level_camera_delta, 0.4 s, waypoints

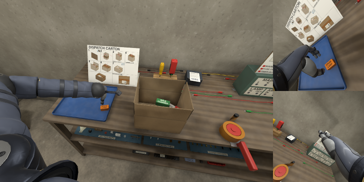R 591 268 205, 10 85 52, 16 -53 83, 30, tips 56 104 74, 27 144 97, 4 153 102, -18 145 97, -40 123 85. L -212 584 500, -20 98 2, 6 3 -100, 47, tips 15 -15 125, 24 -78 125, 6 -78 125, -10 -40 66, -21 -39 60. Base. Head 23 46. Camera 694, 0 71 70, 100 0 0

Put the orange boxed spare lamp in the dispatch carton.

R500500500t500500500i500499500m500500500r500500500l500500499 L496582499500490500501t500500500i501500500m499499500r500500500l500500500 B500500500
